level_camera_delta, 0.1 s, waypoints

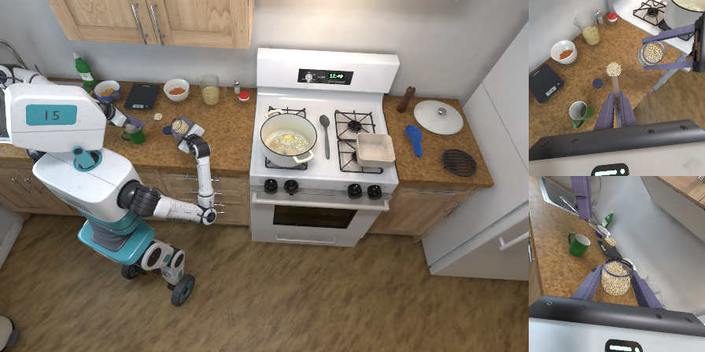R -376 1075 998, -54 29 79, 60 -52 61, 65. L -540 1042 976, 40 81 43, 73 0 -68, 13. Base. Camera 2216, 2 83 56, 100 -2 0

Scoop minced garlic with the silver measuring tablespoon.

R453494534518500483490 L462446482501499500487 B500500500
